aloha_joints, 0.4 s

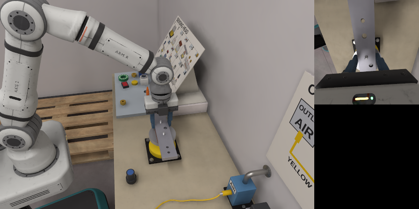R joints 18 18 107 0 55 87, 523 -149 102, 0 0 -100, 97 -26 0, 50. Torso joints 433. Camera 267 -688 673, 32 71 -63, 91 -42 -2
[0.313, 0.317, 1.862, 0.002, 0.964, 1.519, 0.45, 0.433]

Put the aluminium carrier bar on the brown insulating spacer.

[0.313, 0.319, 1.862, 0.002, 0.962, 1.519, 0.59, 0.433]
